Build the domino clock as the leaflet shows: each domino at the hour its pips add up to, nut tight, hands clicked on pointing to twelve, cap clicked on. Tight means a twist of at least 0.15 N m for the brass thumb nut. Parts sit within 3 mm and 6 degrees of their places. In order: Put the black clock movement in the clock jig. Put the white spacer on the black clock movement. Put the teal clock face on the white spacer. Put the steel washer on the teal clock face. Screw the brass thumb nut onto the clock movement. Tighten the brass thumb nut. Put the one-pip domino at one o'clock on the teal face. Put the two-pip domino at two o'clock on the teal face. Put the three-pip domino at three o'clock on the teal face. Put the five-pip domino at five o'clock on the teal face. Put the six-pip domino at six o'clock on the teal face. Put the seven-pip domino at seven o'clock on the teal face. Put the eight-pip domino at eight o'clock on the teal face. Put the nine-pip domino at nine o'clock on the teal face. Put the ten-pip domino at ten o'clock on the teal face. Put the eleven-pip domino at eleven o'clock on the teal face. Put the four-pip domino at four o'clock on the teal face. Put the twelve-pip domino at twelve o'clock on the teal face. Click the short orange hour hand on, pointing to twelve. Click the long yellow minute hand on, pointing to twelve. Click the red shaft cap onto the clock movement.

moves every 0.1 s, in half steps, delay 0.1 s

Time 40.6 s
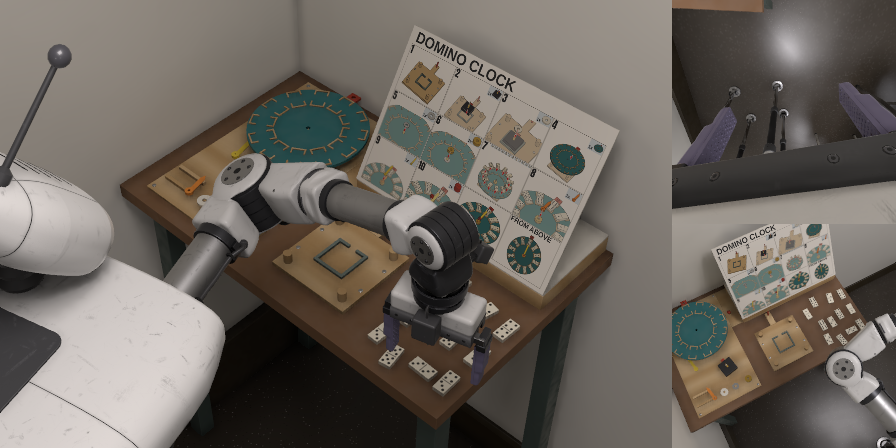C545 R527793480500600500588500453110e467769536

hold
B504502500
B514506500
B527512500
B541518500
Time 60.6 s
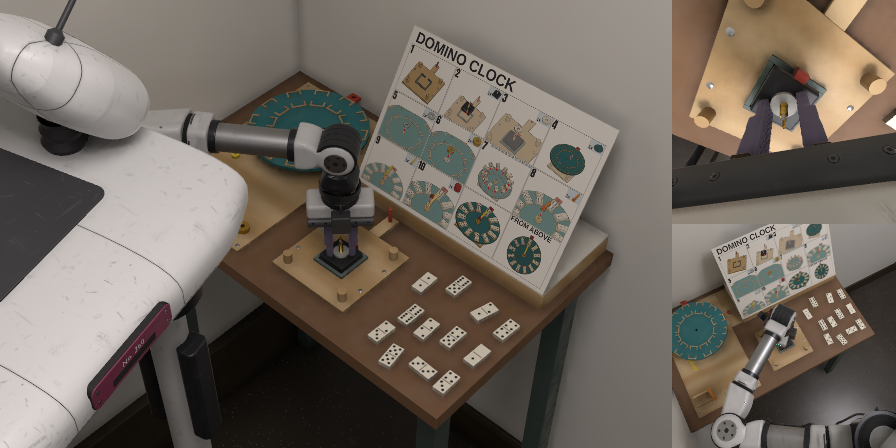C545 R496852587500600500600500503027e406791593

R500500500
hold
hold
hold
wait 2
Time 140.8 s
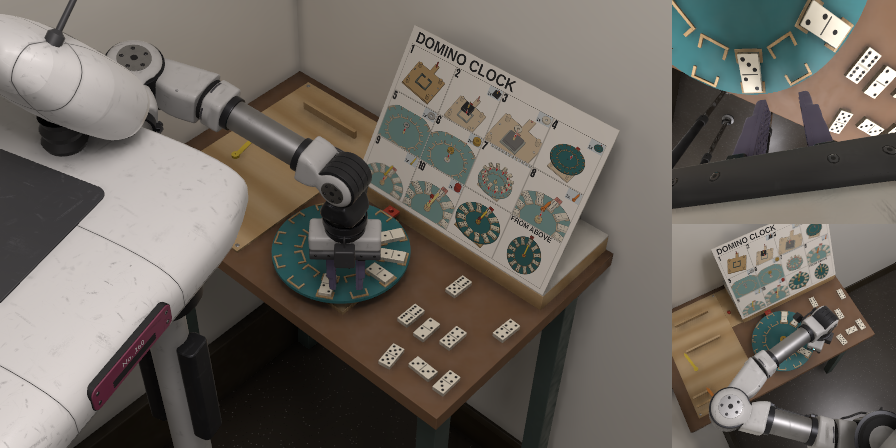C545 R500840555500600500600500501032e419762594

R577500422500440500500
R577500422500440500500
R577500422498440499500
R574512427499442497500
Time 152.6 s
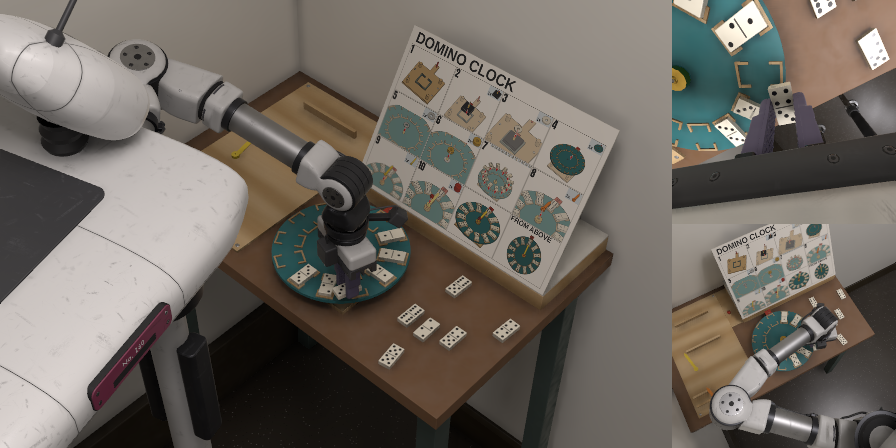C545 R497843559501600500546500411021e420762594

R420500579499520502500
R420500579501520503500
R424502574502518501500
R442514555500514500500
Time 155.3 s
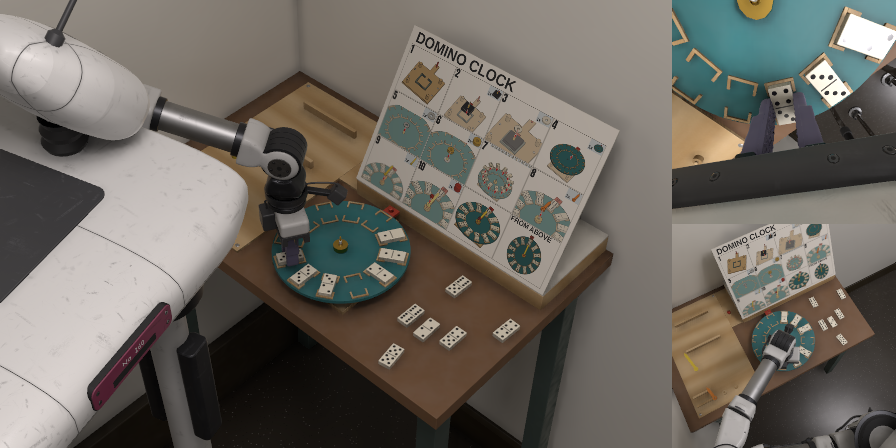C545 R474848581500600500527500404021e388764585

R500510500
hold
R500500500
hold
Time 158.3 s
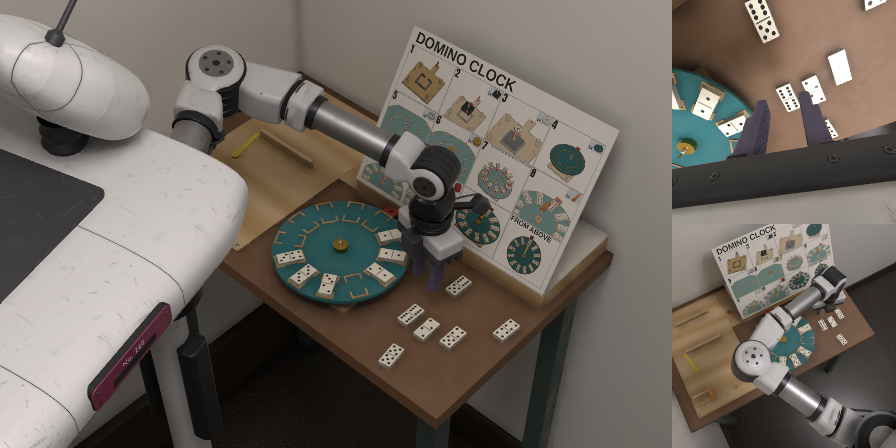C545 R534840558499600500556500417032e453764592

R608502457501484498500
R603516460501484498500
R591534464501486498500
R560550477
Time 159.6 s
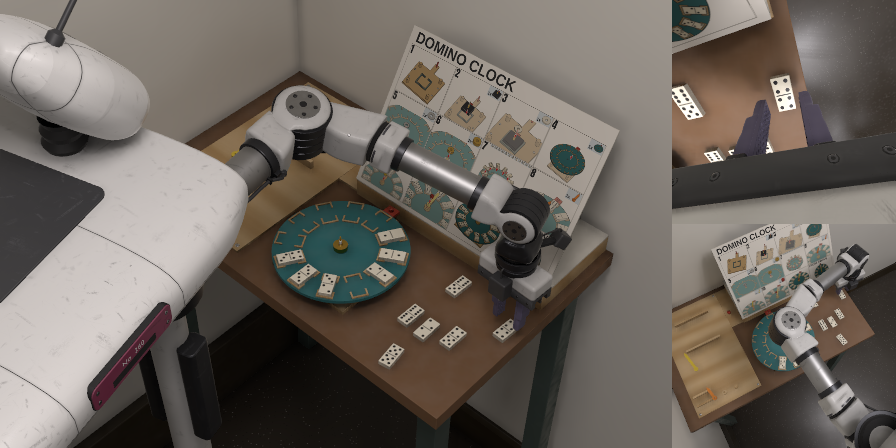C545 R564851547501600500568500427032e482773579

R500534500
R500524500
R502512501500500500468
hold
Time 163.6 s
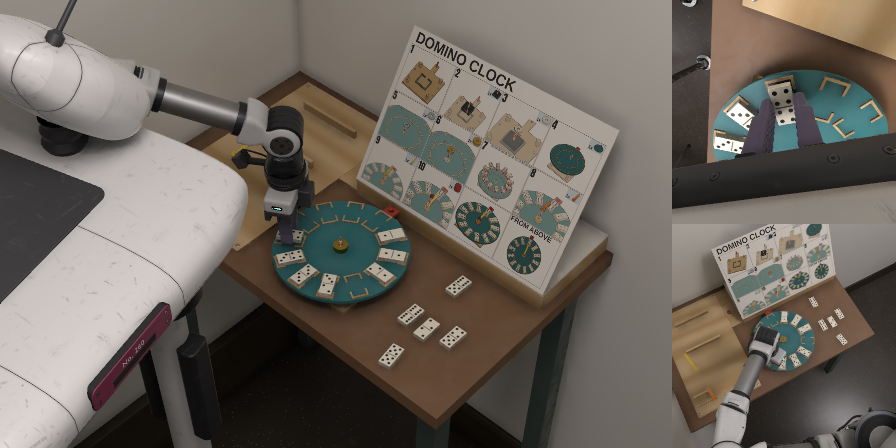C545 R473847592500600500524500597021e390756584

R500512500
R500510500
hold
hold
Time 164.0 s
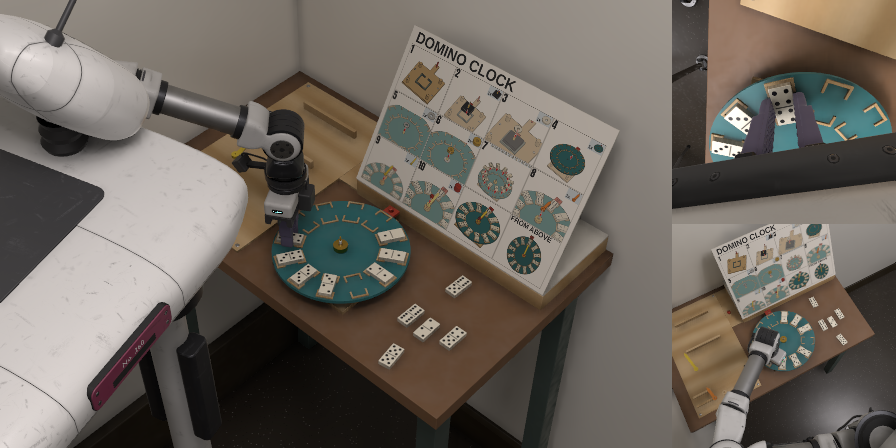C545 R473849592500600500524500597021e391757585

R500500500
hold
hold
hold
R500500500500500500510
R500500500500500500508
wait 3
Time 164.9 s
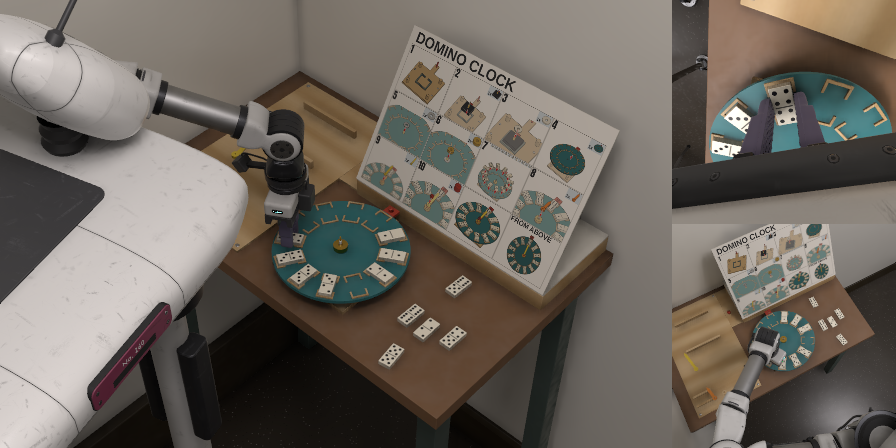C545 R473849592500600500524500597030e390757585

hold
hold
R503484499
R506466496500498500503
R525450481500488500500e512488502
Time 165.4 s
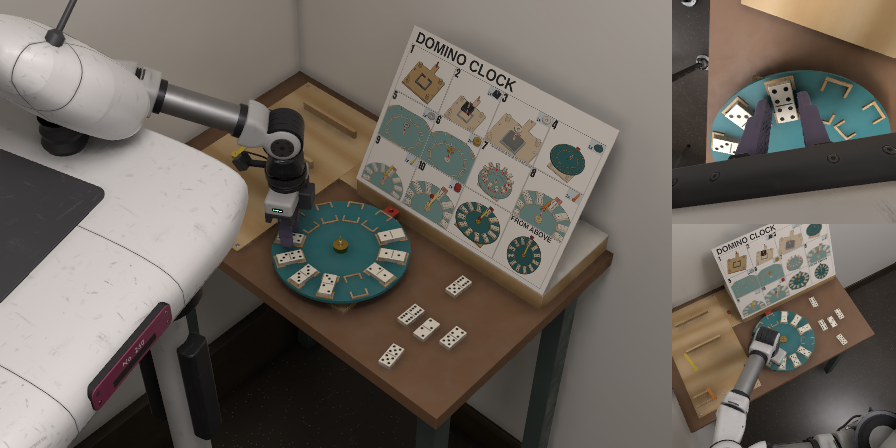C545 R474847592500600500524500597029e390756584

R550448463500476500500e529508515
R574464446500468500500
R583486438500464500500
R588498434500462500500
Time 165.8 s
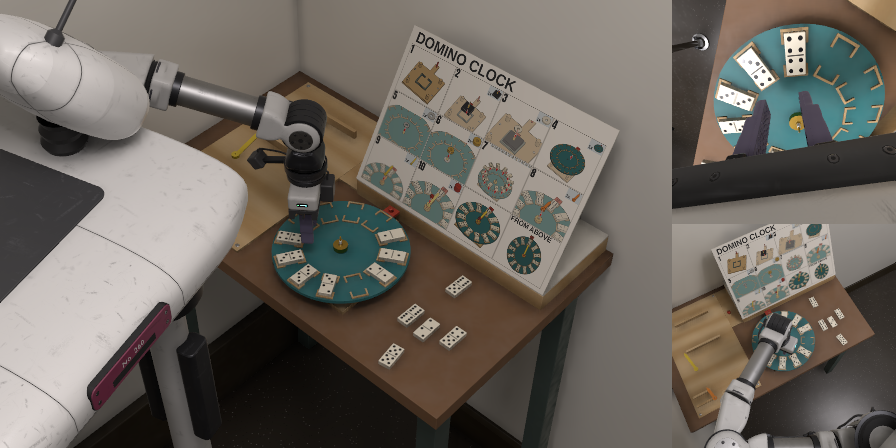C545 R485839584500600500507500600032e396756587

R588500434500460500500
R588500434500460500500
R589500432500460500500
R589500432500460500500
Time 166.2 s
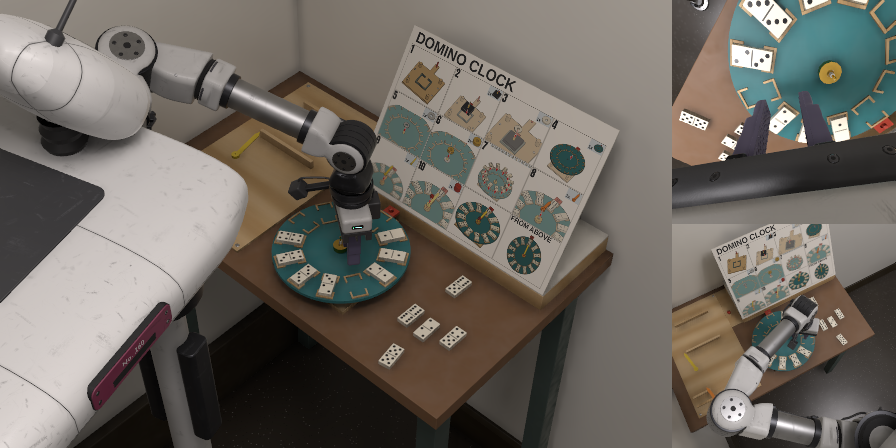C545 R502839571500600500480500598032e417754592

R588500434501460498500
R588500434501460498500
R588500434499460497500
R588498434498460499500
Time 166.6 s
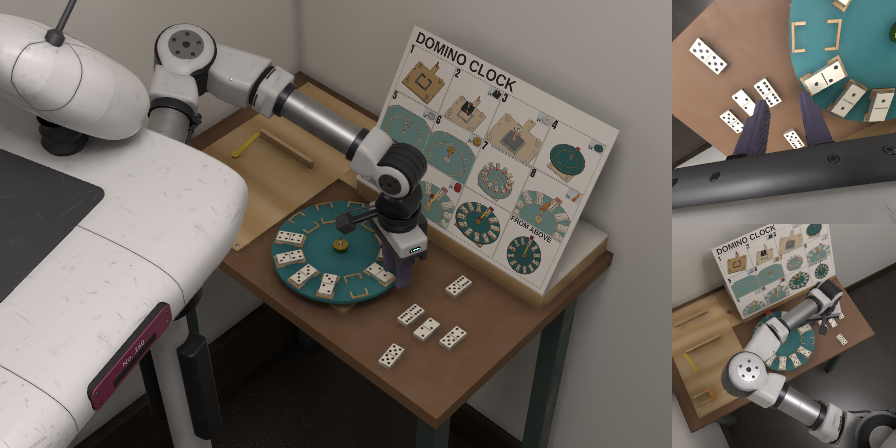C545 R521839558500600501454499589032e439753592

R588502436500460500500
R580522440500464500500
R567546448501470498500
R541556469501482498500
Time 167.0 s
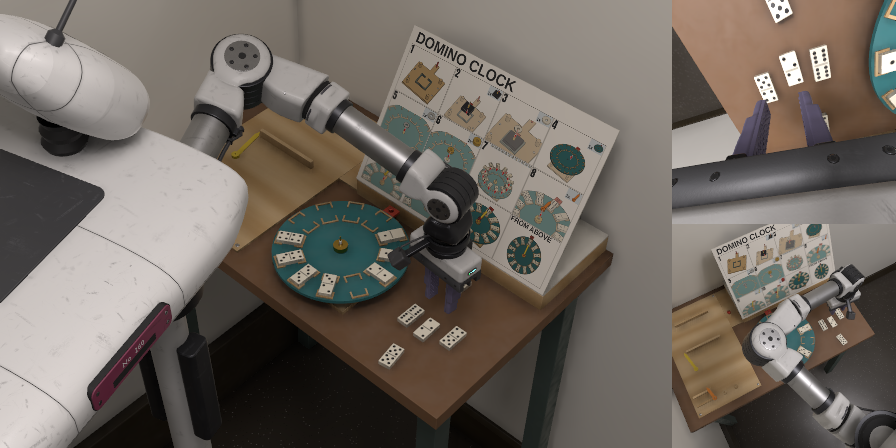C545 R538841546499600500432500573032e460755587

R519552487501492498500
R505534497
hold
hold
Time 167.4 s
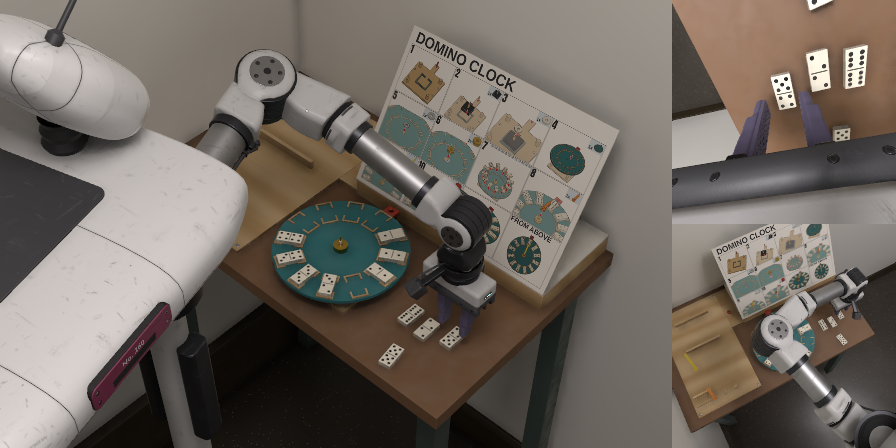C545 R542850543500600500428500569032e469760584

hold
R499514502
R499528502
R499536502
R498532499
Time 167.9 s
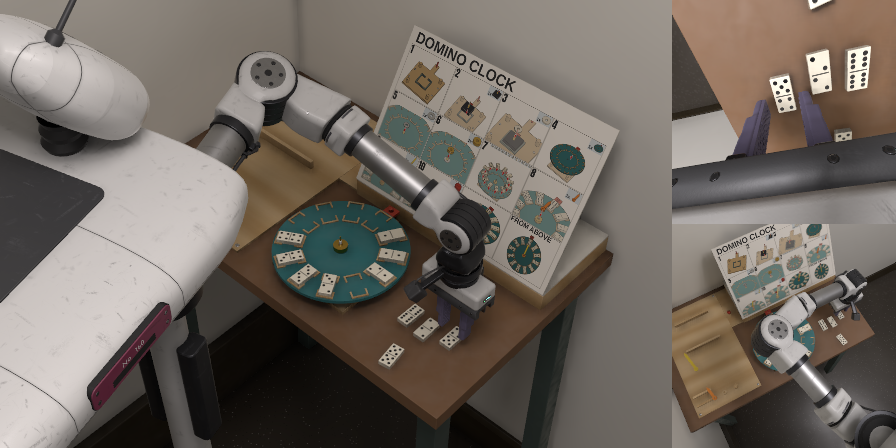C545 R542853543500600500428500569032e469762585

R498522499
R500512500500502500468
hold
R500502500500500500500
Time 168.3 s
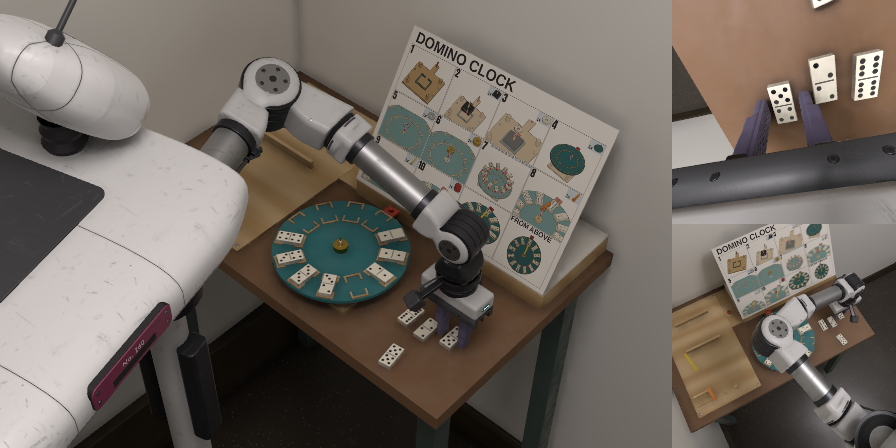C545 R541857543500600500428500570032e470764585

hold
hold
hold
R500496500
R500480500
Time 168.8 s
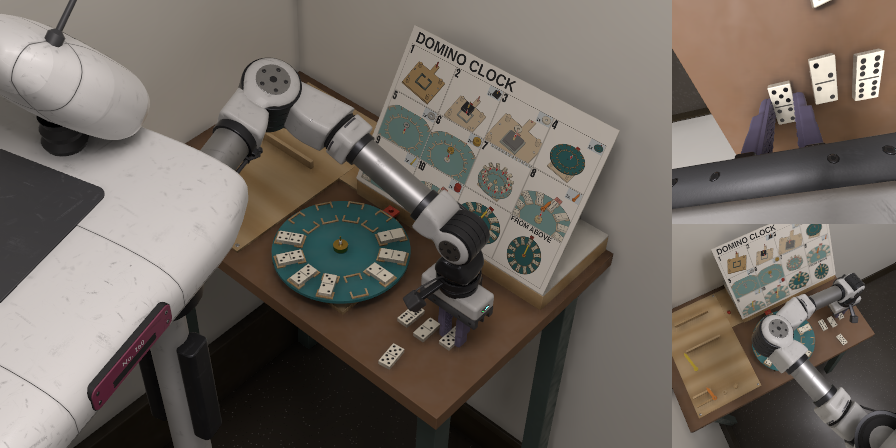C545 R541858543500600500428500570021e470764585

R500458500
R497428503500498500500
R491410510500494500500
R469420530500478500500
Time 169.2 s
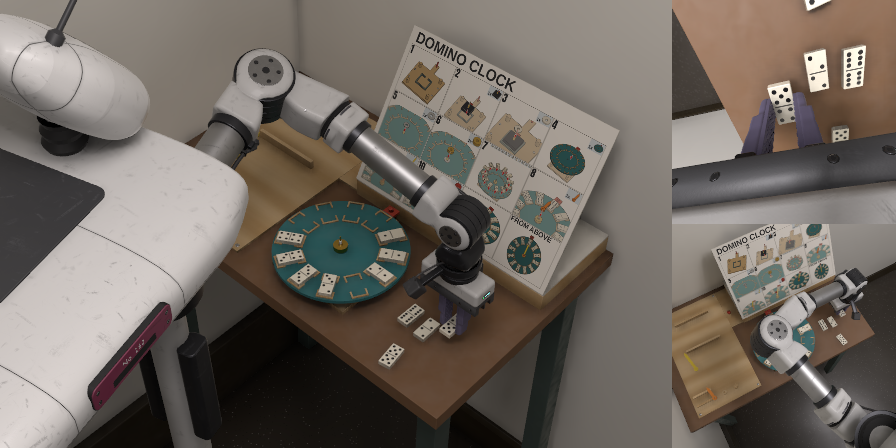C545 R541847544500600500428500569021e468760585

R448446551499462502500e424480526
R432474569499450502500e406506537
R426490575499444502500e402506532
R423500578500442500500
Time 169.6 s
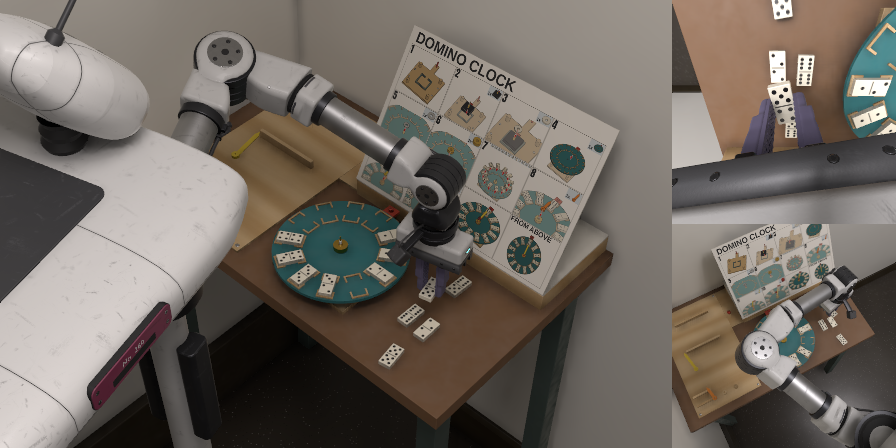C545 R530837554500600500412500547021e454755589

R423500578500442500500
R421500578500442500500e400502512
R423500576500442500500e400518512
R423502576500444500500e402516504
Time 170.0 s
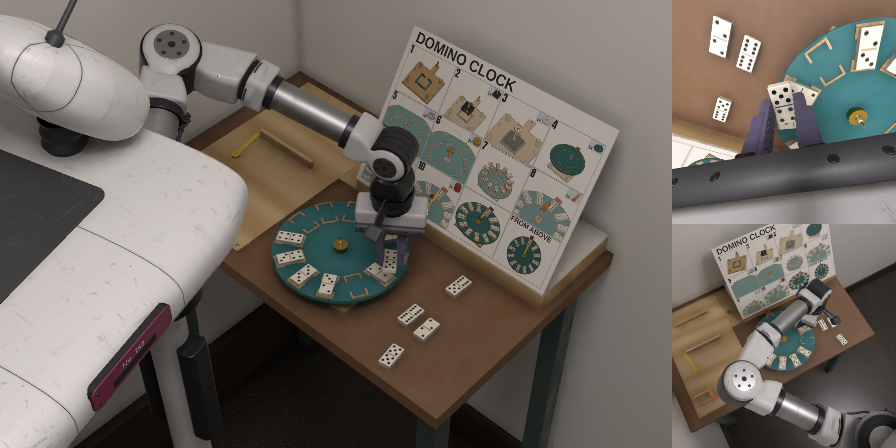C545 R514837569501600500400501508021e434753592

R423502576499444502500e409498494
R423500578501444503500e414490487
R423498578501442503500
R421500576500442500500
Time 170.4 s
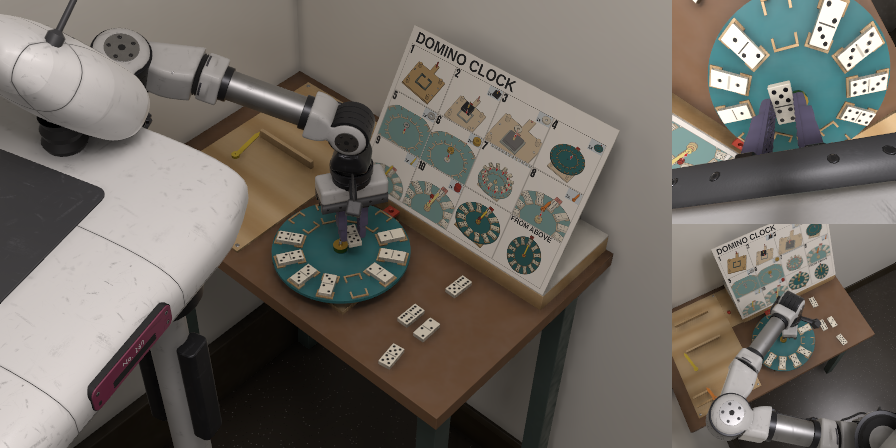C545 R499837584500600500405500469021e415755592

R423502576500444500500
R428514574500446500500
R438528564500452500500
R457540541500470500500
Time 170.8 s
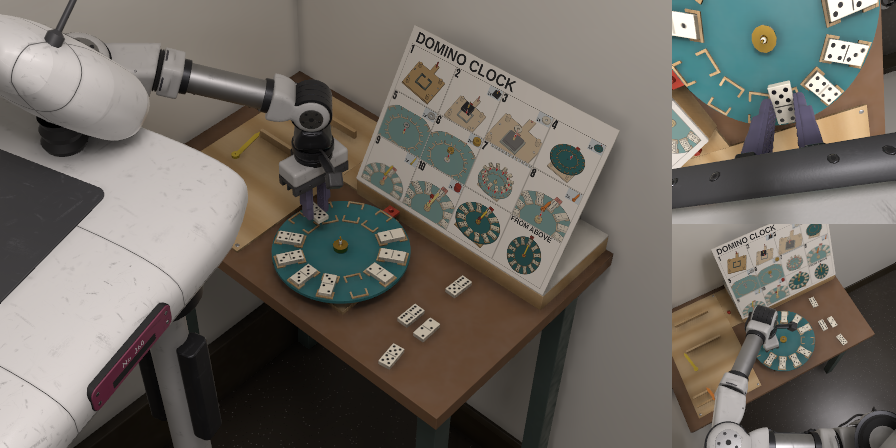C545 R483839599500600500424500435021e400753587

R481544519502486501500
R497530503
hold
hold
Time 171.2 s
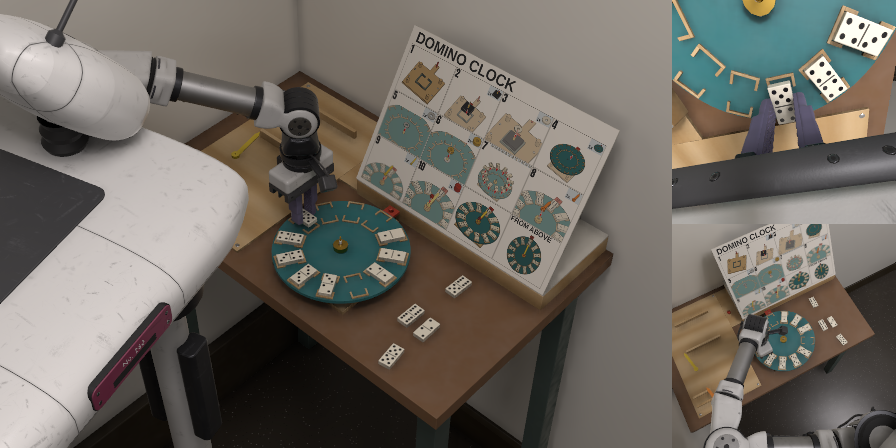C545 R479846603500600500431500428021e397756587

hold
R500500500
R500502500
R500504500
R500508500
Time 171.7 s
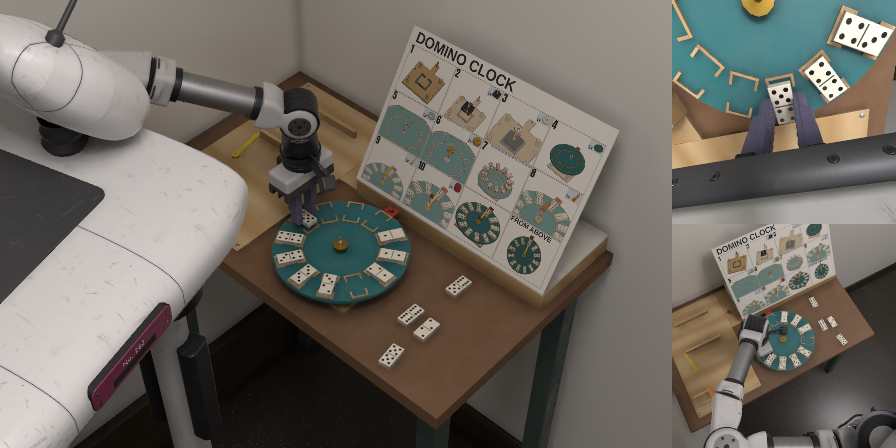C545 R479846603500600500431500428021e396756587

R500510500
R500512500
R500512500
R500510500
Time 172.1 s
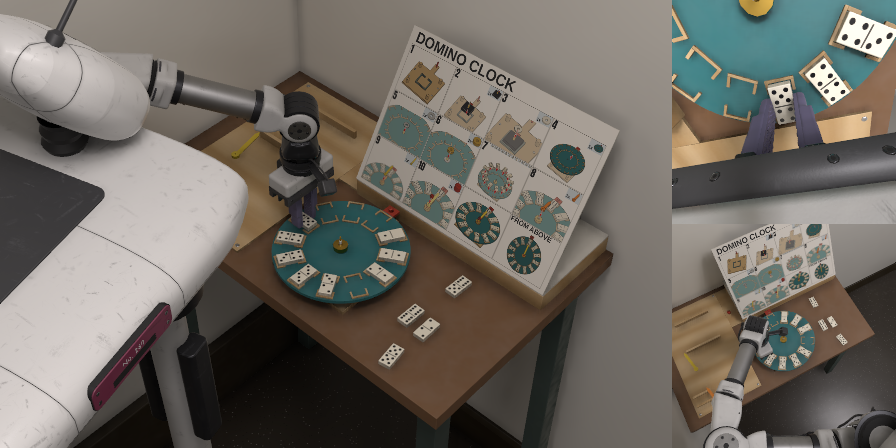C545 R479848603500600500431500428021e397757587

R500506500
hold
hold
R500500500
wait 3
R500500500500500500510
R500500500500500500508
hold
hold
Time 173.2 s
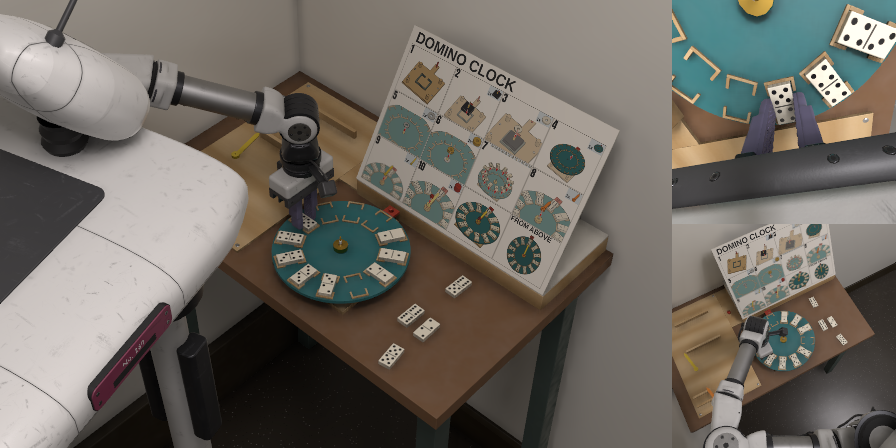C545 R479849603500600500431500428021e397758588

hold
hold
R500496500
R501478498500502500500
R506460489500508500503
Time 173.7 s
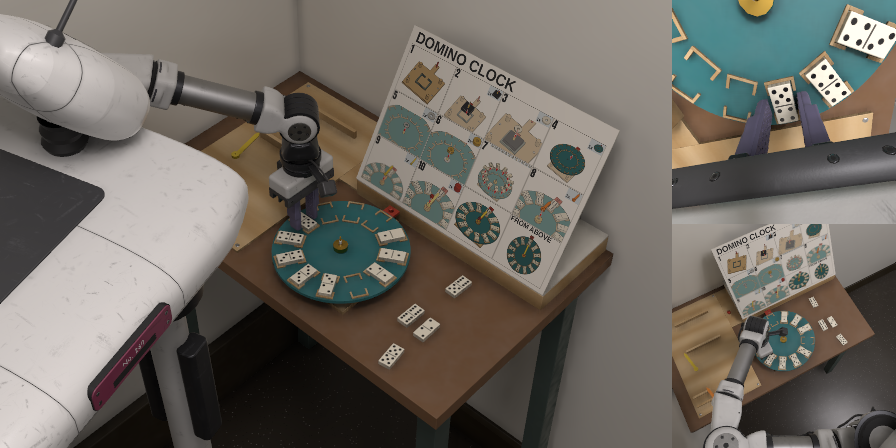C545 R479848603500600500431500428029e397758588

R519448462500524500500
R535454431500540500500
R546472410500552500500
R551490399499558502500
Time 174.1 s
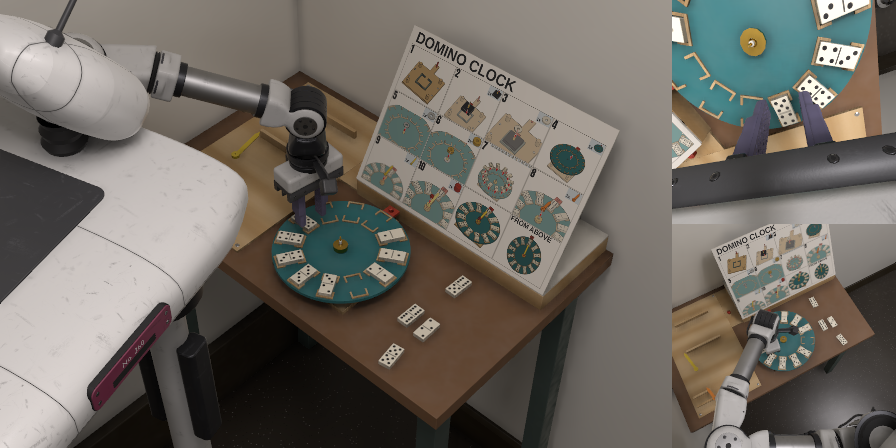C545 R484839594500600501418501443032e398753587

R554498396497560501500
R554500396498560499500
R554500397498560499500
R554500397500562500500
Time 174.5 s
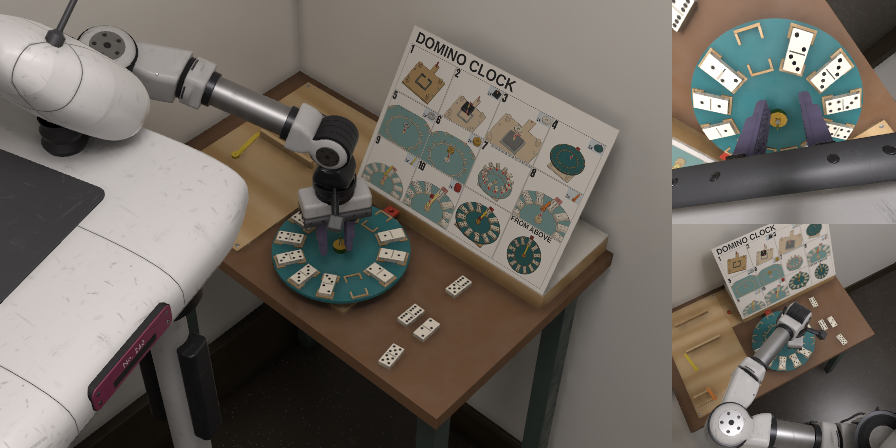C545 R495839573500600500402500481032e410752590

R554500396500562500500
R552502395500560500500
R552500395500560500500
R551504399498558499500
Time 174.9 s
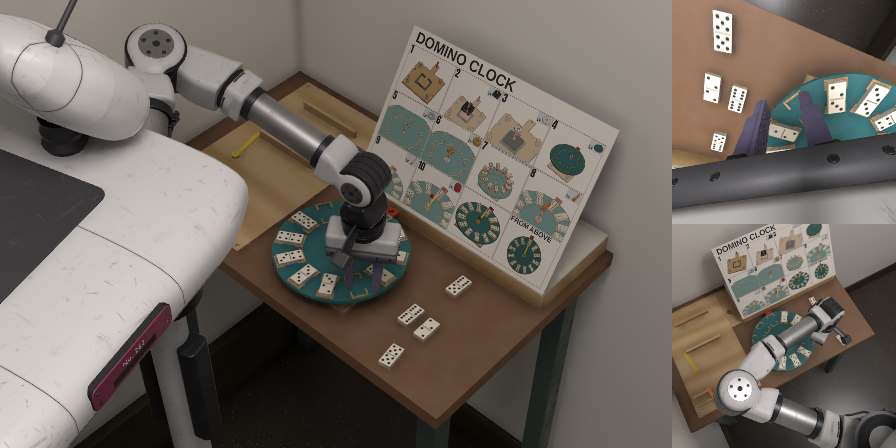C545 R506839552500600501403500523032e428753592

R549524406498554499500e602530495
R540546422498544499500
R523558453500528500500
R510552482
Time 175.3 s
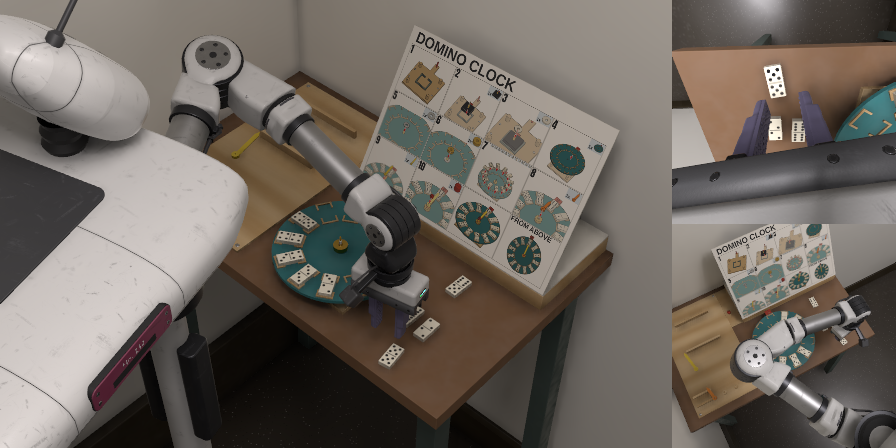C545 R515845535500600500417500555032e449758591

R503532497
R500512500
hold
hold
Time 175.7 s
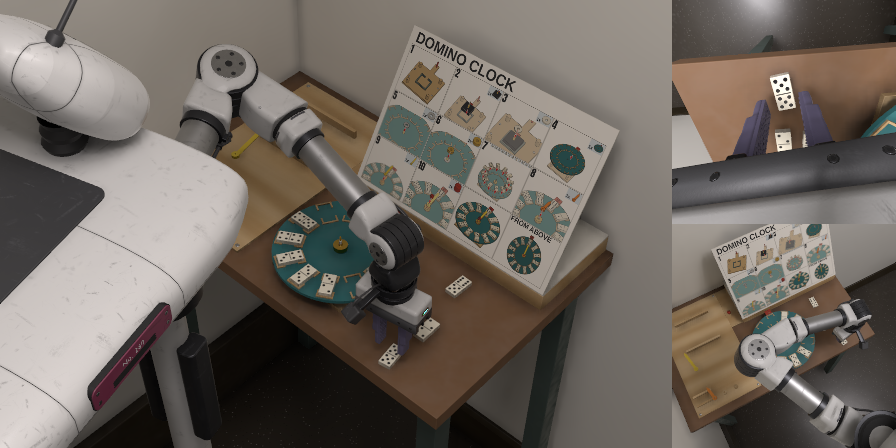C545 R516850534500600500418500557032e454762591

R500502500
R500512500500502500500
R500526500
R500532500
R500532500
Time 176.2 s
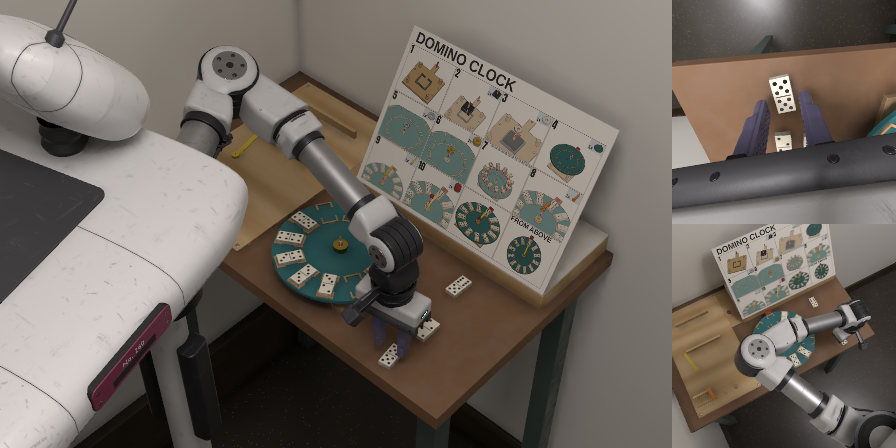C545 R516853534500600500418500558032e454763591

R500522500
R500512500
hold
hold
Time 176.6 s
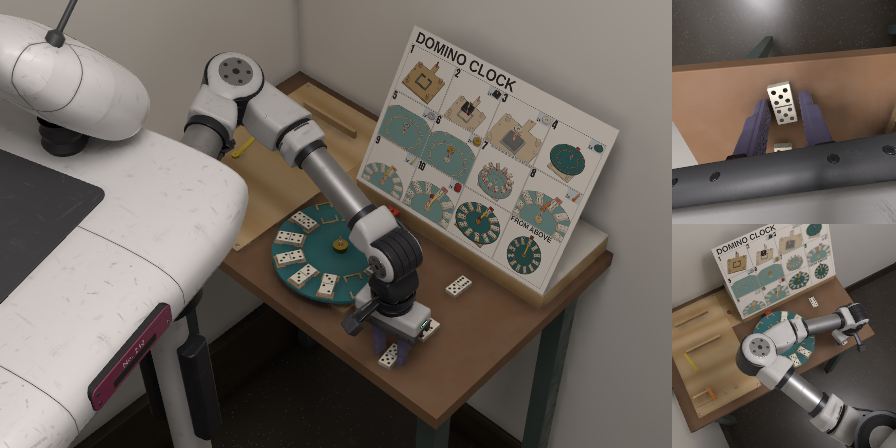C545 R516857534500600500418500558032e456766591

R500500500500500500468
hold
hold
hold
hold
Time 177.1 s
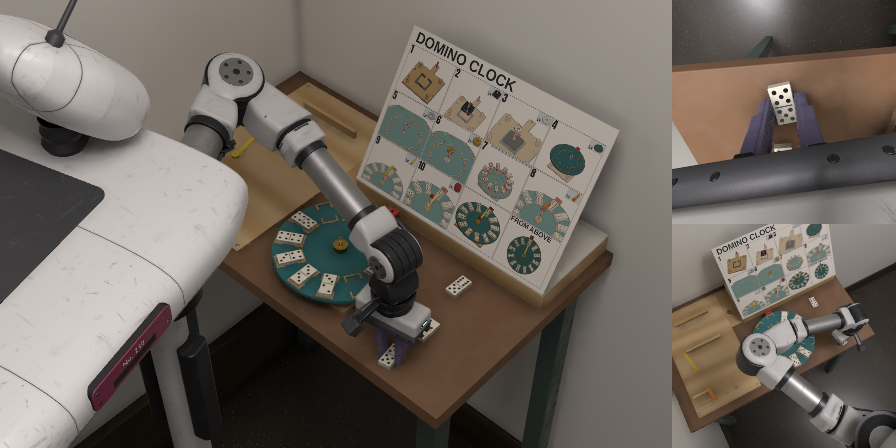C545 R516857534500600500418500558021e456766591

hold
R500496500
R500478500
R499456502
R498426508500498500500
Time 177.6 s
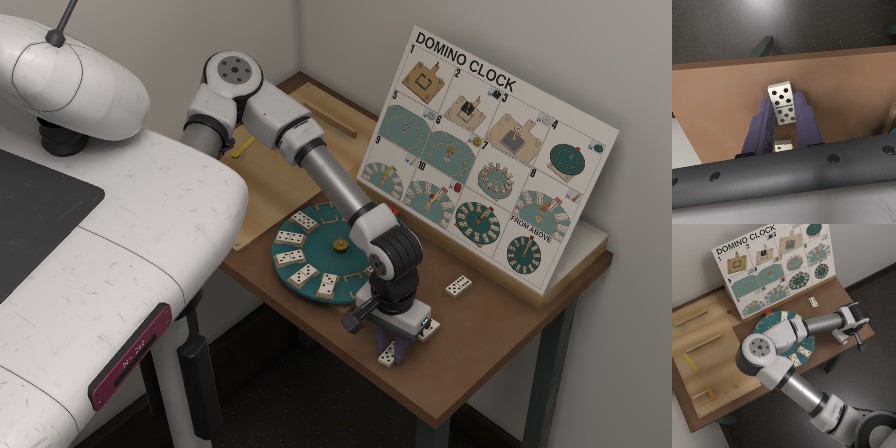C545 R516855534500600500418500558021e455765591

R495410515500494500500
R483422545500484500500
R474450576500474500500
R466476600498466499500
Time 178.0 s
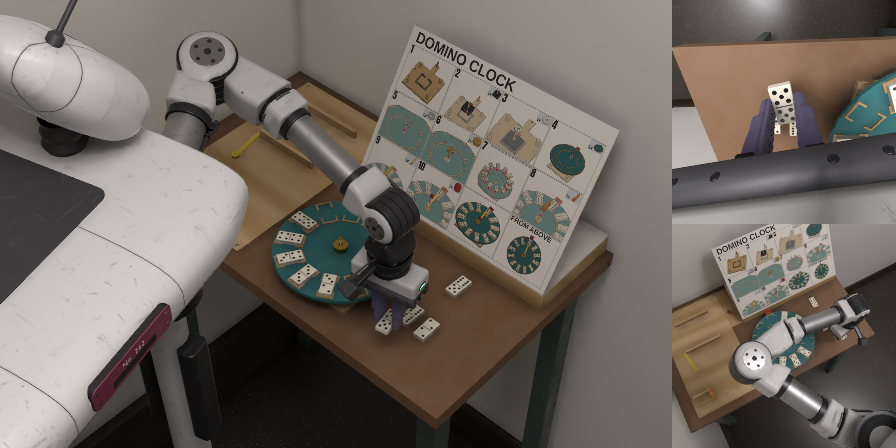C545 R514839540500600500414500552021e447756591

R464492606500464500500
R463500608500464500500
R464502606501464503500
R463500608500464500500
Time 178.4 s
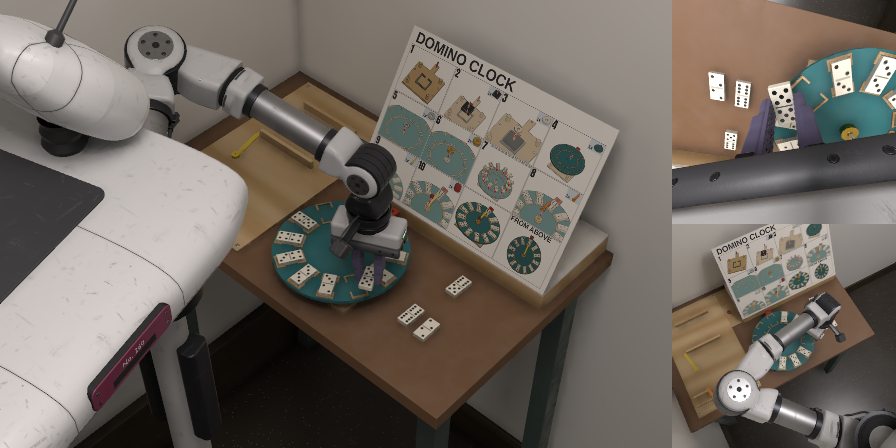C545 R506837561501600500404501529021e428754593

R463500608500464500500
R463500608500462500500
R464500606502462501500
R466500607502464501500
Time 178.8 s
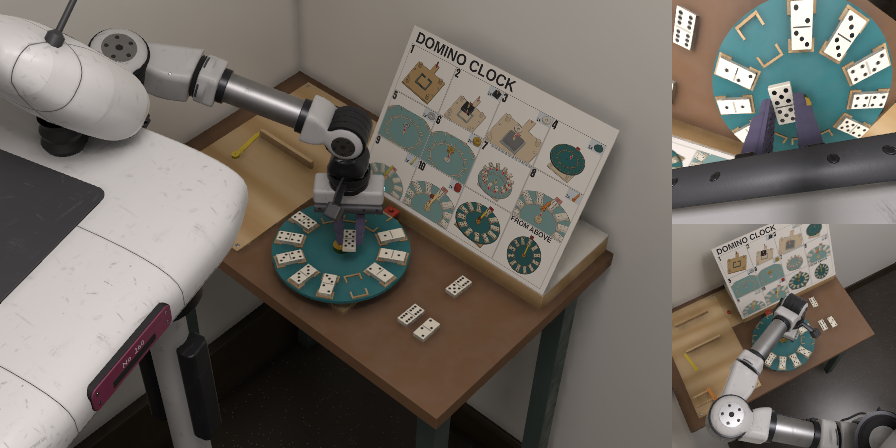C545 R499837582500600499400500503021e414755591

R466502607500464500500e461512496
R465514602500466500500e471520499
R468526593502468501500e480524502
R481540561502480501500e492524504
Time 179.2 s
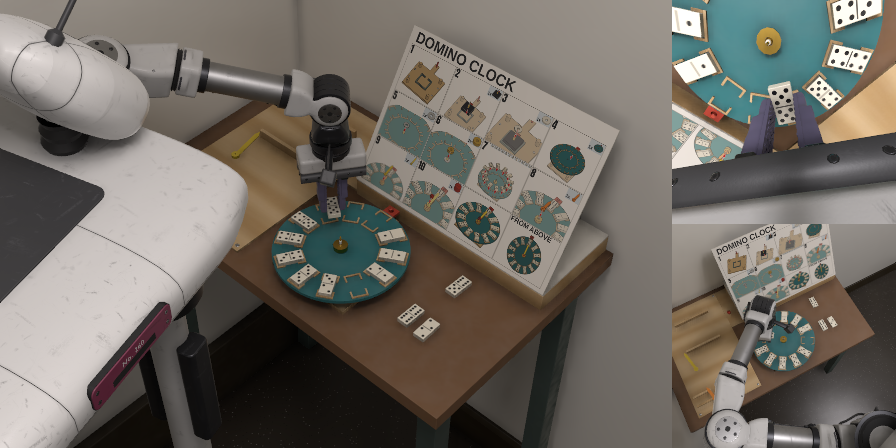C545 R491839603500600499402500479021e406757590

R491544527500490500500
R498532506
hold
hold
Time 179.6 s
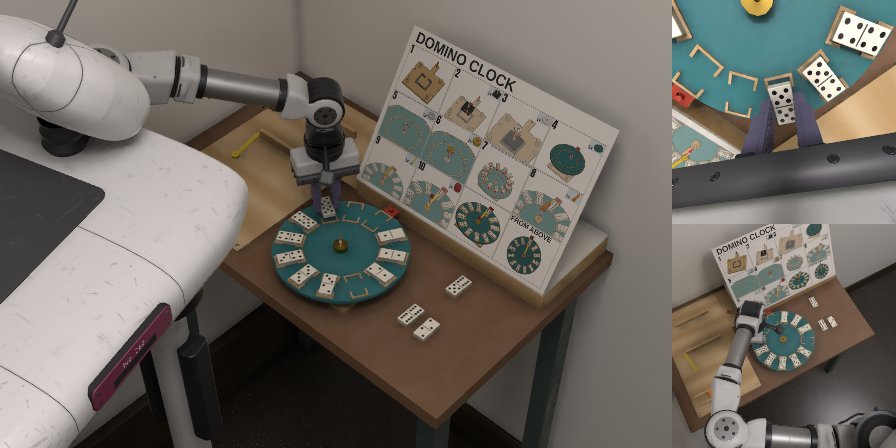C545 R489846609500600500404500472021e405761591

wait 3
R501502498
R503506499
R503510499
R500512500
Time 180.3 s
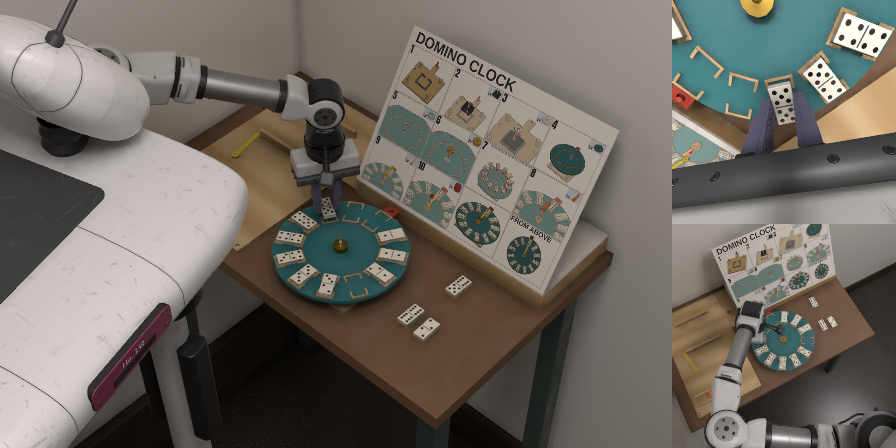C545 R489847609500600500404500472021e405761591

R500512500
R500512500
R500508500
hold
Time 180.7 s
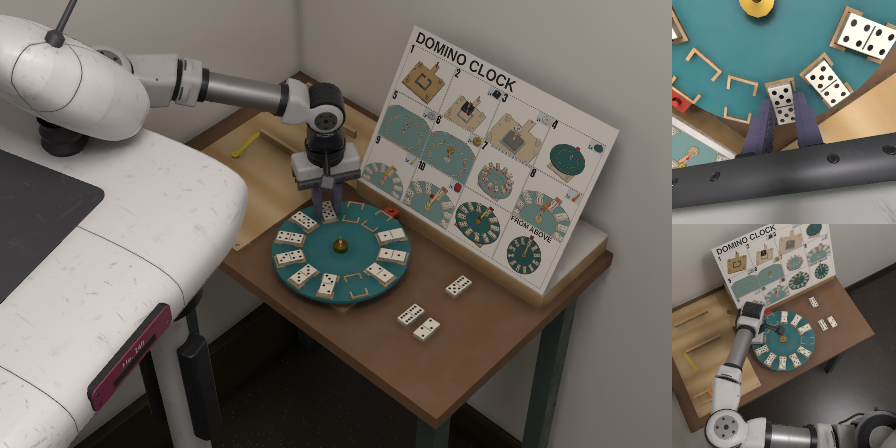C545 R489849609500600500404500472021e406763592

R500500500
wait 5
R500500500500500500510
R500500500500500500508
hold
hold
hold
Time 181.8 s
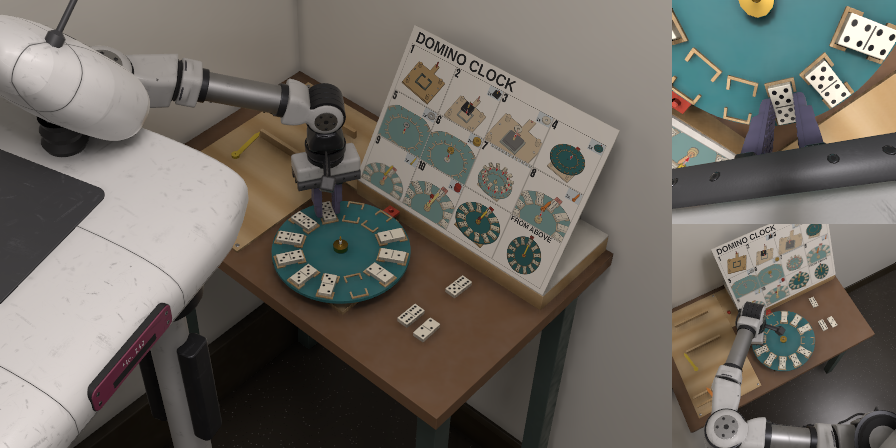C545 R489849609500600500404500472028e406763592

hold
R503490499500502500500
R506470496500504500500
R524456485500514500503
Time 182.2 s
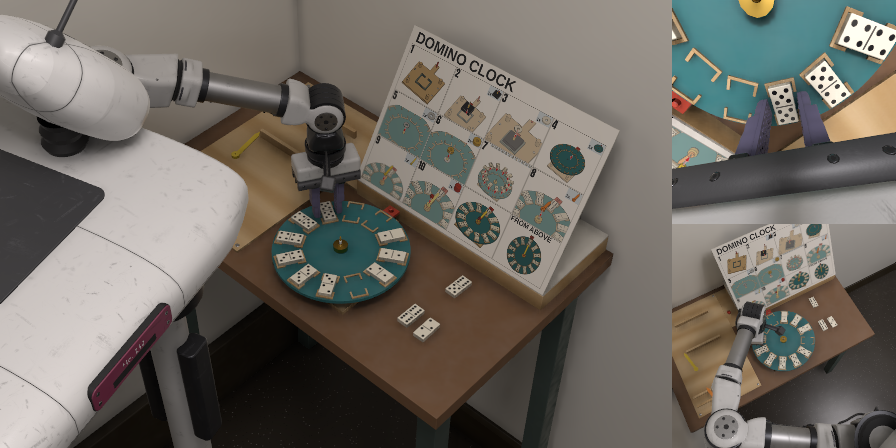C545 R490848608500600500404500473029e406762592

R551458464500528500500
R578472447500542500500
R591486439500550500500
R594496436500552500500
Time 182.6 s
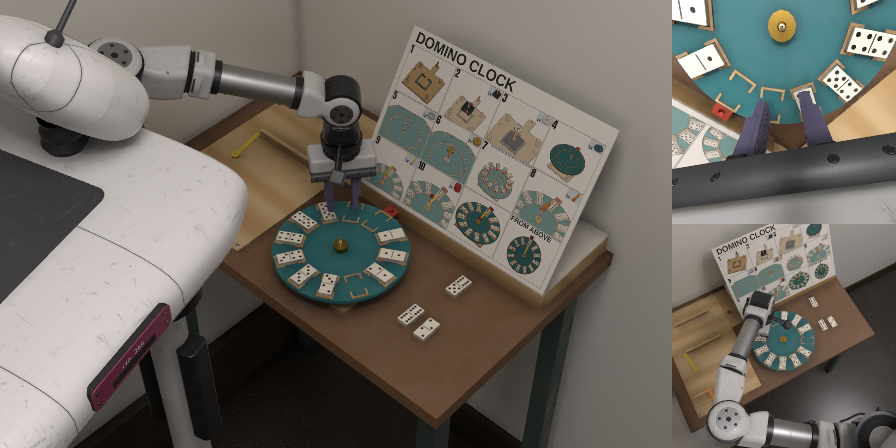C545 R499841602500600500401500490032e413759592

R595500434500552500500
R595500434500554500500
R594500436500554500500
R594500436500552500500
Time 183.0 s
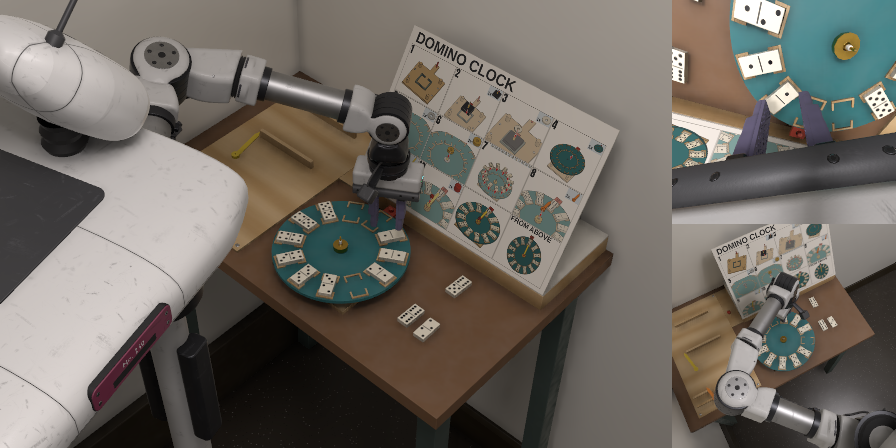C545 R518840590500600500403500526032e431761594

R594500436501552498500
R590508436501550498500
R583526443501546498500
R565544456500536500500
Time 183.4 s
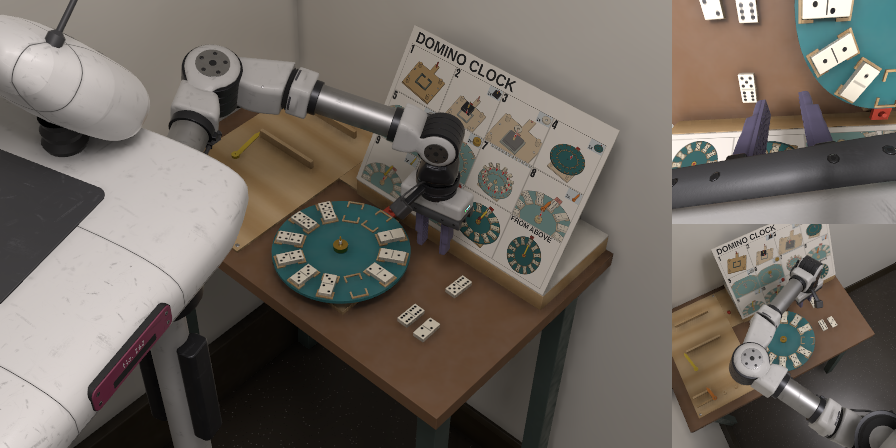C545 R537840577500600500419500559032e450764592

R537552476500520500500
R513542492
R501522498
hold
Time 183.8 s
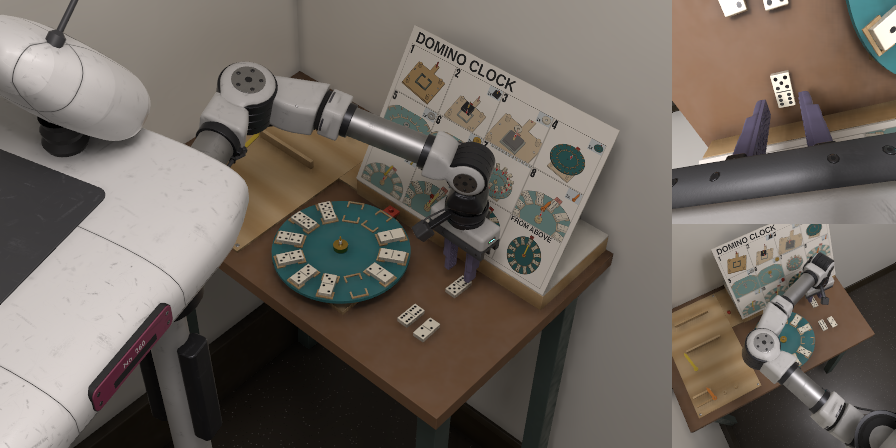C545 R546849571499600500430499572032e461770590

hold
hold
R501512503498502499500
R501526503
R499536502
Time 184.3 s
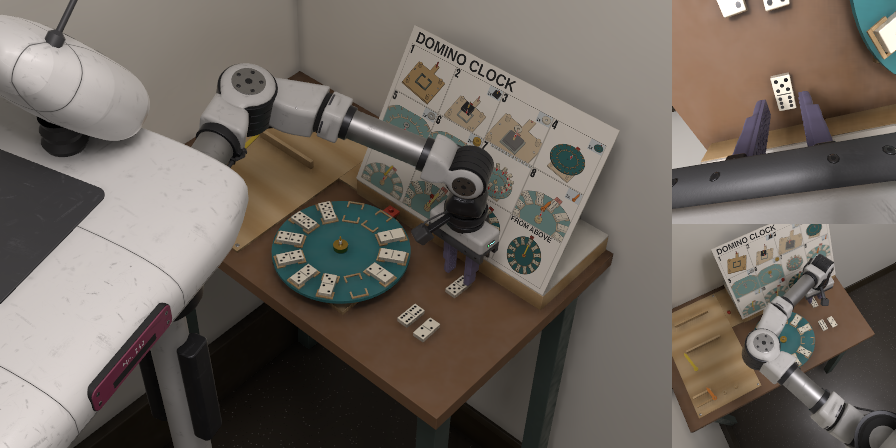C545 R546851571500600500431500572032e461771590

R500532500
R500522500
R500512500502500501468
hold
